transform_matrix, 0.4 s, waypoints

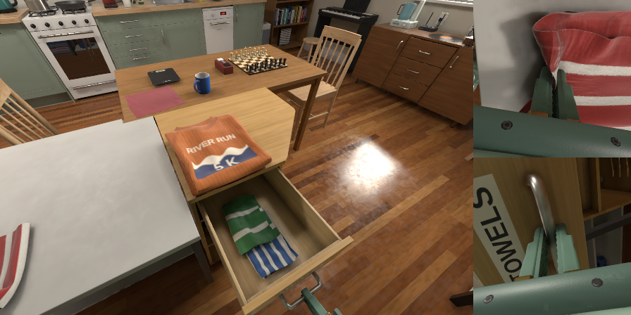R 279 -195 634, 84 42 -35, -31 -17 -94, 12. L 242 557 774, 13 7 -99, 89 43 15, 3. Base. Head 0 46. Camera 184 0 1285, 70 0 -72, 0 -100 0
right matrix: 0.448 -0.312 0.838 0.279 -0.894 -0.167 0.415 -0.195 0.010 -0.935 -0.354 0.634; gripper: 0.012
left matrix: -0.435 0.890 0.133 0.242 0.900 0.430 0.067 0.557 0.002 0.149 -0.989 0.774; gripper: 0.003
base: 0.000 0.000 0.000
head: 0.000 0.800

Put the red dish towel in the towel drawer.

right matrix: 0.446 -0.310 0.839 0.281 -0.895 -0.165 0.415 -0.194 0.010 -0.936 -0.351 0.635; gripper: 0.006
left matrix: -0.432 0.902 -0.012 0.285 0.902 0.432 -0.003 0.575 0.002 -0.013 -1.000 0.915; gripper: 0.000
